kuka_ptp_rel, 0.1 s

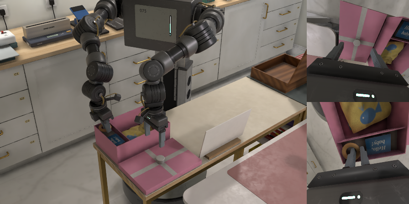R joints 95 -8 -131 51 -57 41 6, 599 -33 105, -18 10 -98, 50 87 0, 15. L joints 102 11 -127 62 -64 26 -68, 655 213 163, 0 1 -100, -50 -86 -1, 81. Torso joints 771. Base. Camera 1705 664 1053, -78 -34 -54, -39 92 -1

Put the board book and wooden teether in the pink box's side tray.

R: PTP_REL {A1 -0.51, A2 -0.15, A3 -0.23, A4 -0.45, A5 0.25, A6 -0.09, A7 -0.09}
R: GRIP(11.3)
